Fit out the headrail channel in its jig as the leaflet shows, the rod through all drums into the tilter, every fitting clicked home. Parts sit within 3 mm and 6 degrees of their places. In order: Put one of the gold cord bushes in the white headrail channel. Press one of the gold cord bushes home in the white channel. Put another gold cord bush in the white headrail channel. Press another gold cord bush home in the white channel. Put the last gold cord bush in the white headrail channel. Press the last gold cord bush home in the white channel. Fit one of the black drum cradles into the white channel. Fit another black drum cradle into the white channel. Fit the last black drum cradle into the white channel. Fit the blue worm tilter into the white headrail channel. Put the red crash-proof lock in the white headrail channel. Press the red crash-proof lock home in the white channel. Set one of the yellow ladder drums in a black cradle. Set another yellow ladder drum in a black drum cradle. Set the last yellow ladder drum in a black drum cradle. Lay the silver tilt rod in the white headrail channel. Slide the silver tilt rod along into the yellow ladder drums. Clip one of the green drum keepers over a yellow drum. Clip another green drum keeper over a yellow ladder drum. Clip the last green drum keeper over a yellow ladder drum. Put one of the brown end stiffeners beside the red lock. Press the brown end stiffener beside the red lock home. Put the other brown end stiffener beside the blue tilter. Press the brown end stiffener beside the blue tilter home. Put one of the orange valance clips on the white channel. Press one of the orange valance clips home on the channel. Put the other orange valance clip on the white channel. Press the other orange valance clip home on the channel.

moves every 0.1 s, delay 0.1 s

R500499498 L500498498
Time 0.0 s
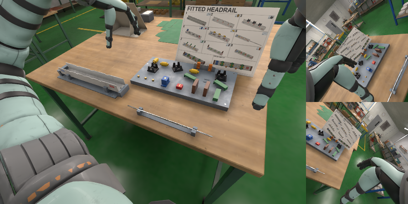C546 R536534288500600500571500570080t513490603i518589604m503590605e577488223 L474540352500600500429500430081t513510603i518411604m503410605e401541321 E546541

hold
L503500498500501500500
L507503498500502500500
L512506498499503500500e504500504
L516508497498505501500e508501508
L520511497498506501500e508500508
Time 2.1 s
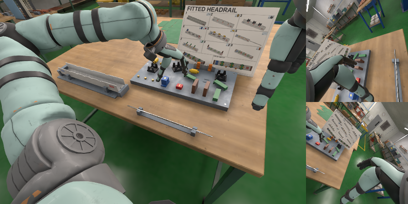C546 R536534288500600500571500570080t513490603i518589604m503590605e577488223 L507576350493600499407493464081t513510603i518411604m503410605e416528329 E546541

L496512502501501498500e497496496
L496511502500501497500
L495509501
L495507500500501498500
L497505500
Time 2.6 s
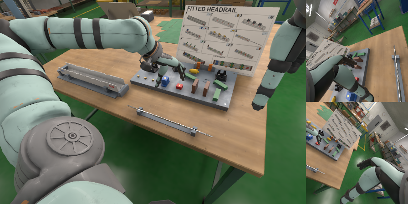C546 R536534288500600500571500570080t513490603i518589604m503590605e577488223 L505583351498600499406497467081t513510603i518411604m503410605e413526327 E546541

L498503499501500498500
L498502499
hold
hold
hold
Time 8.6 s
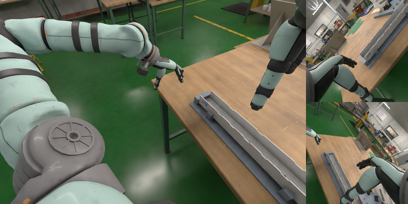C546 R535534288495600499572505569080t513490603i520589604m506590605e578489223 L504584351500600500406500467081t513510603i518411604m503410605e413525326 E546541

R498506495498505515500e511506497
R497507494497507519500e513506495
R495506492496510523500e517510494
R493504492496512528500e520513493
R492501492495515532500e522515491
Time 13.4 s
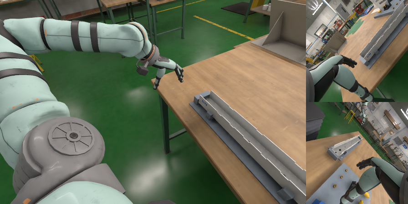C546 R627585243500600500458500591080t513492604i520585605m506587605e610541156 L504584352500600500406500467081t513510603i518411604m503410605e412525326 E546541

R499504499t500515501i500488500m500488500
R499505499t500513500i500490500m500488500
R499505500t500512500i500489500m500488500
R499506500t500512500i500489500m500488500
R499507499t500512500i500489500m500488500
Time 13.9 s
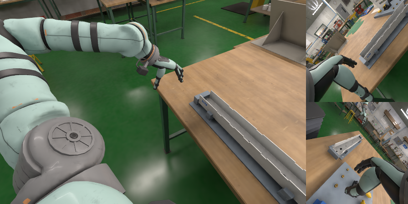C546 R627588243500600500458500591046t513509605i520567606m506570605e610542157 L504584352500600500406500467081t513510603i518411604m503410605e412525326 E546541

R499507499t500511500i500489500m500488500
R499507499t500509500i500494500m500495500
R499507499t500503500i500496500m500494500
R499507499t500501500m500499500
R499507499t500506499i500495499m500496499
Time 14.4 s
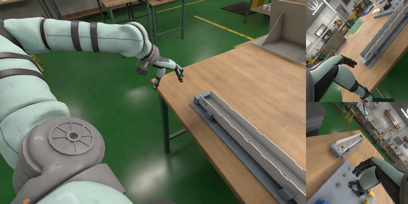C546 R627593243500600500458500591021t513522605i520555606m506556605e610544156 L504584352500600500406500467081t513510603i518411604m503410605e412525326 E546541

R499507500t500502500i500499500m500499500
R500507500m500499500
R500506499
R499506499
R499505499
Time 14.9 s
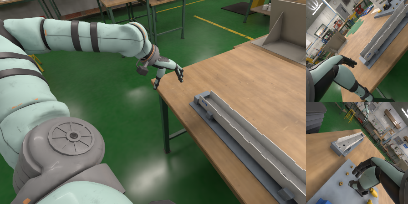C546 R627598243500600500458500591017t513524605i520554606m506555605e610546157 L504584352500600500406500467081t513510603i518411604m503410605e412525326 E546541

R499504499
R499504499
R499504499
R499504499
R499503499
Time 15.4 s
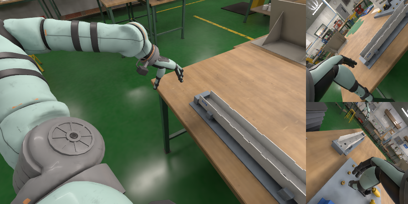C546 R627601243500600500458500591017t513524605i520554606m506555605e610548157 L504584352500600500406500467081t513510603i518411604m503410605e412525326 E546541

R500502500
R500501500
R499499499
hold
hold
E498500
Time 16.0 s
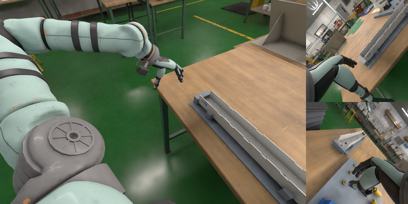C546 R627602243500600500458500591017t513524605i520554606m506555605e611548157 L504584352500600500406500467081t513510603i518411604m503410605e412525326 E546541

E484500
E457501
E424501
E393501
E371501
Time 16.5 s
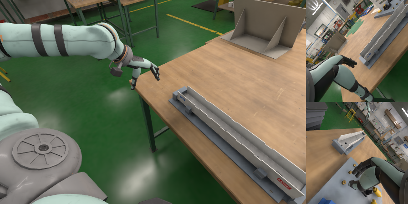C548 R618601278500600500435500576017t513524605i520554606m506555605e626548190 L470583348500600500418500442081t513510603i518411604m503410605e389524298 E530541

E359502
E361502
E375502
E400501
E435501
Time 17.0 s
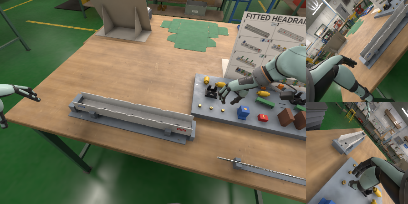C550 R557601344500600500401500515017t513524605i520554606m506555605e620547283 L399583300500600500476500403081t513510603i518411604m503410605e370524210 E489542

hold
hold
hold
hold
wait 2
R500500499
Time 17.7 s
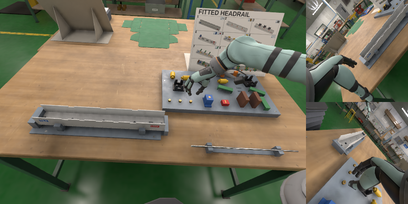C549 R544601350500600500400500503017t513524605i520554606m506555605e613547297 L391583288500600500487500401081t513510603i518411604m503410605e373524195 E482542

R501507499
R501513499
R501516499
R500516499
R500514499
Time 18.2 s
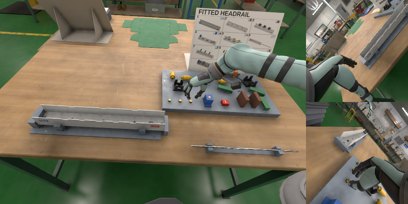C549 R544608350500600500400500503017t513524605i520554606m506555605e613551297 L391583288500600500487500401081t513510603i518411604m503410605e373524195 E482542

R501511499
R500507499
R500504498
R500502498
hold
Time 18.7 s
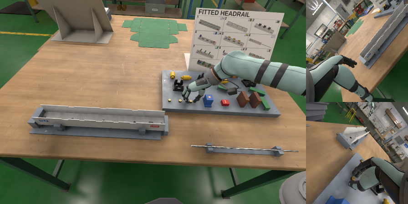C549 R544613350500600500400500503018t513524605i520554606m506555605e613553297 L391583288500600500487500401081t513510603i518411604m503410605e373524195 E482542

hold
Rt500505500i500494500m500495500 L500499499
hold
Rt500506500i500493500m500495500
Rt500505500i500493500m500495500
Rt500506500i500493500m500495500
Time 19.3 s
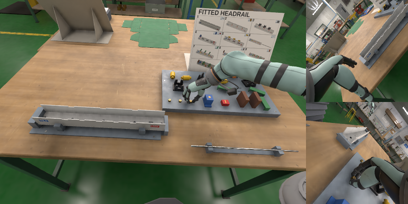C549 R544613350500600500400500503007t513529605i520547606m506549606e613553297 L391583288500600500487500401081t513510603i518411604m503410605e373524195 E482542

Rt500503499i500497499m500499499
Rt501507497i499496498m500498498
R501500500t501511496i499496498m499496498
Rt501510496i499498498
Rt502510497i499499499
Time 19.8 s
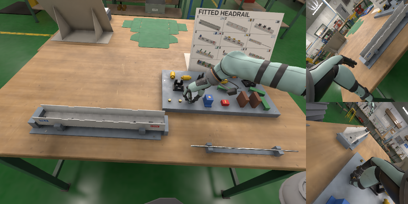C549 R544613350500600500400500503003t512530605i520543606m505548605e613553297 L391583288500600500487500401081t513510603i518411604m503410605e373524195 E482542

Rt502511497i499498498m500496498
Ri499497498
Rt502512496i499497498m500495498
Ri499497498
Ri499498498
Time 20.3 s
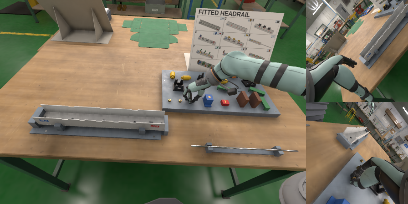C549 R544613350500600500400500503003t512530605i520543606m505548605e613553298 L391583289500600500487500401081t513510603i518411604m503410605e373524195 E482542

Ri499497498
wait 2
R500488500
R499475499
R494464496
R485459492t503508497i500501499m500496497
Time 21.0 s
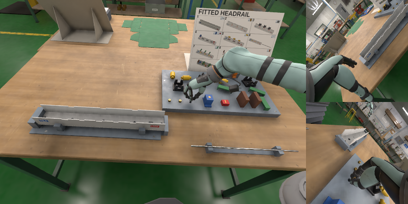C549 R543606350500600500400500503002t512530604i519542605m505548606e613549297 L391583288500600500487500401081t513510603i518411604m503410605e373524195 E482542

R467468483t503509497i500500499
R452481476t503510497i500500499m500495498
R445491474t503509498i500500499e481502520
R443496473t503510497i500500499m500495498
R443498472t503511496i499499498
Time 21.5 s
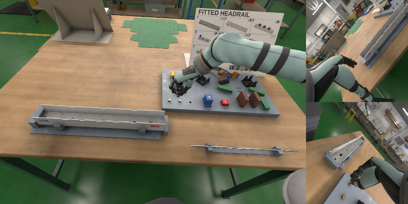C549 R520595339501600500400501503002t512530605i520542606m505548605e605548306 L391583289500600500487500401081t513510603i518411604m503410605e373524195 E482542

R443500472t503512496m500494497
R444501472t502511496i499497497
R448505474t501509497i499495498
R463516481
R479527488
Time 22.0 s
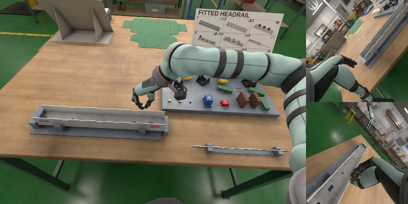C549 R493596326501600500400501503002t513532604i520545605m505549605e588552317 L391583289500600500487500401081t513510603i518411604m503410605e373524195 E482542

R492528494
R499523498
R501513499
hold
hold
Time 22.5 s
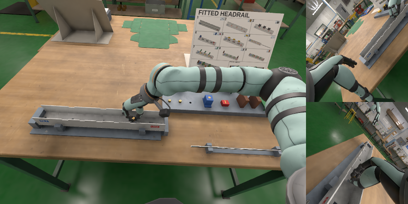C549 R487609323500600500400500503002t513532604i520545605m505549605e583561318 L391583288500600500487500401081t513510603i518411604m503410605e373524195 E482542

hold
R502501499501500501500
R504504498502500501500
R503506498
R501507499
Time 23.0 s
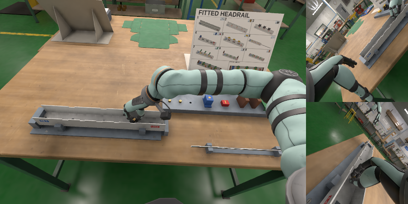C549 R487611323499600502400499503002t513532604i520545605m505549605e584562317 L391583289500600500487500401081t513510603i518411604m503410605e373524195 E482542

R501506500
R501503499
R501501499t500506499i499497499m500495498
Rt500507498
Rt500509497m499494497
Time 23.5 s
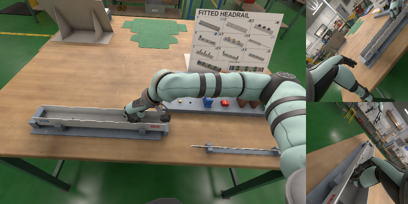C549 R487613323499600502400499503003t513531604i520544605m506549605e584563317 L391583289500600500487500401081t513510603i518411604m503410605e373524195 E482542

Rt500510496i499496498
Rt500507498i499497499m500495498
R501500500t500502500i500499500m500498500
R501499500t500499500i500501500m501501500
R501499499t500499500i500502500m500501500
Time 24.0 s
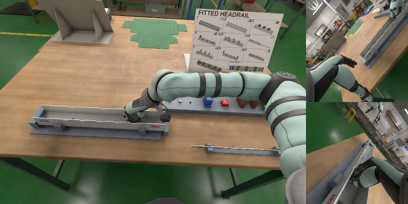C549 R487613323499600502400499503004t513530605i521545606m505549605e584563317 L391583289500600500487500401081t513510603i518411604m503410605e373524195 E482542

R501499499t500498500i500502500m500502500
Rt500497500i500503500m500503500
R501497499t500495500i500506500m500505500
R501491499t500495500i500508500
R499486500499500500500t500498500i499505500m500501500
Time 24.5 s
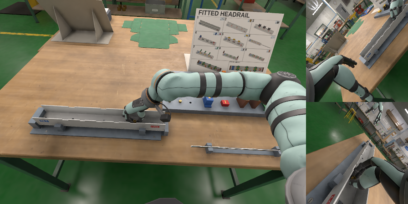C549 R487611323499600502400499503014t513526604i521551605m505554605e584562317 L391583289500600500487500401081t513510603i518411604m503410605e373524195 E482542

R493490502494500500500m500499500
R487496503490500499500
R490500502493500499500
R496502500
R500503499
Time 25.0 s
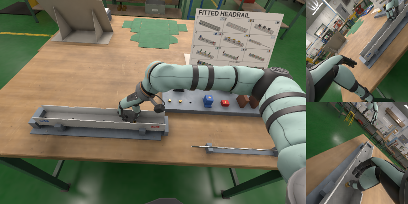C549 R483610324500600491400501503016t513525605i520554605m505554605e579562319 L391584288500600500487500401081t513510603i518411604m503410605e373524195 E482542

R502503499
R502503499
R501506500
R500508501
R501511501
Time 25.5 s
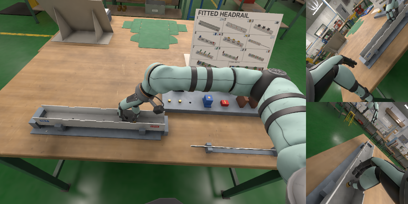C549 R483611325500600492400501503014t513526604i520554605m505554605e578563320 L391583289500600500487500401081t513510603i518411604m503410605e373524196 E482542

R501511500
R501509500t499498501
R501506500
R501502499
R501498498t498497502
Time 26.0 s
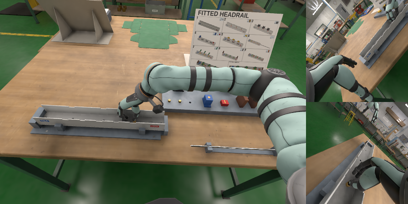C549 R483611324501600491400501503014t514527604i520554605m505554605e578562320 L391584289500600500487500401081t513510603i518411604m503410605e373524196 E482542

R502494499
R502490499t498497501
R501488498t500500499
R501492498t500501499
hold
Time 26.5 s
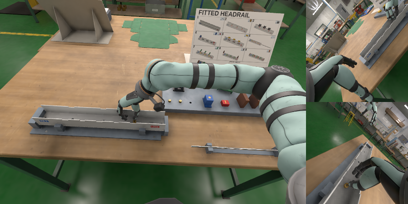C549 R483607324500600491400501503016t512525605i520554605m505554605e579560320 L391583288500600500487500401081t513510603i518411604m503410605e373524195 E482542

hold
hold
hold
R503483500
R508470503t500499500i500501500m500501500
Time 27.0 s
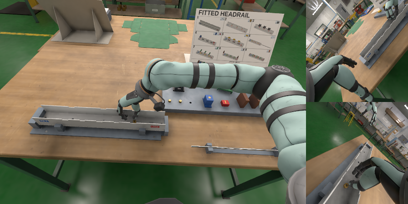C549 R483604324500600491400501503016t512525605i520554605m505554605e579559320 L391583288500600500487500401081t513510603i518411604m503410605e373524195 E482542

R525472512
R545480522501500500500
R556489528503500500500
R561496531503500500500
R561499532503500500500
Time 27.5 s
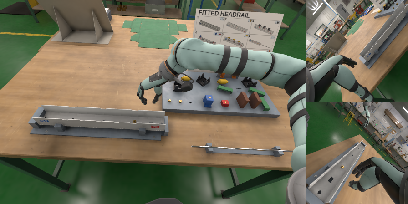C549 R507595337500600495400500503018t512524605i520554605m505554605e597551311 L391583288500600500487500401081t513510603i518411604m503410605e373524195 E482542

R559502531504500499500
R552509527503500499500
R543517521502500499500
R528523513
R513524506
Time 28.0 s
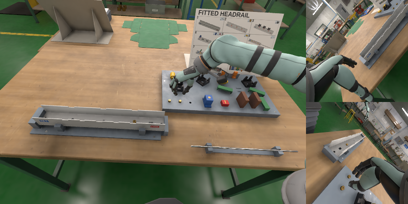C549 R532602350500600500400500503018t512524605i520555605m505554605e608552302 L391583289500600500487500401081t513510603i518411604m503410605e373524195 E482542

R504515501
R501504499
hold
hold
R500505499
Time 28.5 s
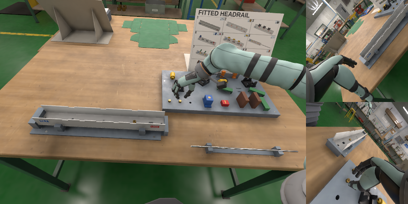C549 R533607350500600500400500503018t512524605i520555605m505554605e608554302 L391583289500600500487500401081t513510603i518411604m503410605e373524195 E482542

R500511499
R500511499
R500509499
R500507499
R500504499
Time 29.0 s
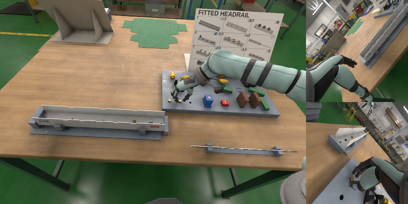C549 R533613350501600500400501503018t512524605i520555605m505554605e607557302 L391583289500600500487500401081t513510603i518411604m503410605e373524195 E482542

hold
hold
Rt501503500i500497500m500497500
R501499499t501506500i500495500m500495500
Ri500495500m500495500
Rt500505500i500494500m500495500
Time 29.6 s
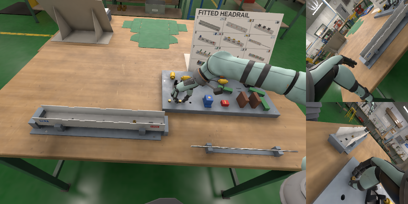C549 R533613350500600500400501503011t513528605i520551606m505551605e608558302 L391583289500600500487500401081t513510603i518411604m503410605e373524195 E482542

Rt500505500i500494500m500495500
Rt499500500i500494500m500499500
Rt500504499i500498499m500498499
Rt501509497i499498498m500497498
Rt502512496i499498498m500496498
